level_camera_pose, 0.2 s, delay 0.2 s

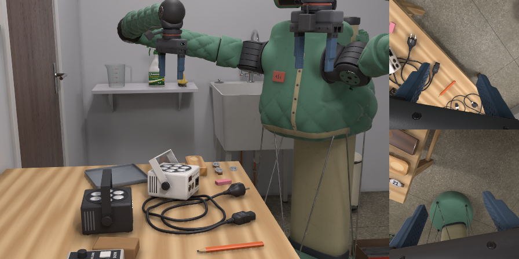R -82 179 1593, -3 100 1, -69 -3 72, 83. L 272 100 1071, 0 100 0, 65 1 -76, 70. Camera 1276, 0 23 97, 100 1 0
R480545648497600501431497572083 L568525518500600500565501424070

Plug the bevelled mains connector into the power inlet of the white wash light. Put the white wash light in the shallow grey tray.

R482552630475597504426479563019 L564531516497600505544506410054
